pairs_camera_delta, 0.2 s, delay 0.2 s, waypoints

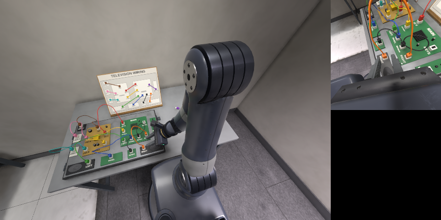R -95 177 623, -71 50 49, -16 -80 58, 32. Base. Head -15 51. Camera 722, 0 -63 -78

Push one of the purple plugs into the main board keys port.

position x=+25 y=-66 z=-56 rotation rx=+2.3 ry=+7.5 rz=+19.6 | base forward=+0 left=+0 turn_left=+0.0 | head pan=+0.1 tilt=+0.0
